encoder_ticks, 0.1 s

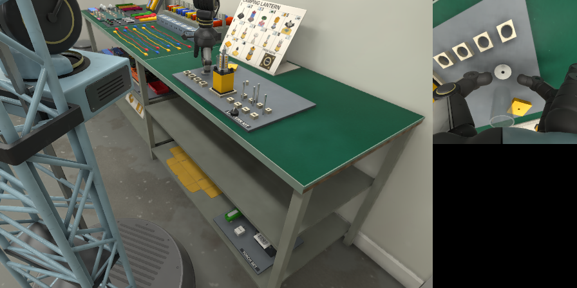R joints 14 48 10 100 -11 32 -28, 741 -70 841, 2 3 -100, 87 50 3, 47, tips 0 -36 158, 30 125 157, 0 34 160, -30 124 157. Torso joints 537. Camera -335 -523 1288, 75 27 -60, 36 -93 2
2204,2591,2159,3188,1927,2414,1728,47,0,-36,158,30,125,157,0,34,160,-30,124,157,537

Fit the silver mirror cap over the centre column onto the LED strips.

2197,2602,2152,3191,1916,2396,1736,47,0,-36,159,30,126,157,0,34,160,-30,124,158,536
